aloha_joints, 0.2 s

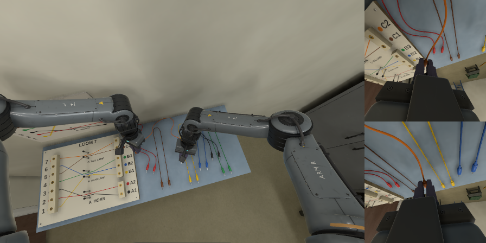R joints 67 13 -106 84 -64 3 166, 327 -1 71, -36 17 -92, -15 -98 -13, 10. L joints 90 34 -125 103 -64 8 131, 355 217 137, -32 3 -95, -42 -90 11, 10. Torso joints 573. Base. Head 0 69. Camera 216 0 860, 36 0 -93, 0 -100 0
[1.565, 0.595, -2.188, 1.800, -1.116, 0.147, 2.279, 0.11, 1.163, 0.235, -1.851, 1.468, -1.114, 0.053, 2.902, 0.11, 0.573, 0.000, 0.000, 0.000, 0.000, 1.200]

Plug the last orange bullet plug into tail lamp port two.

[1.606, 0.734, -2.176, 1.922, -1.014, 0.057, 2.133, 0.00, 1.224, 0.396, -1.859, 1.693, -1.034, -0.071, 2.742, 0.00, 0.573, 0.000, 0.000, 0.000, 0.002, 1.200]
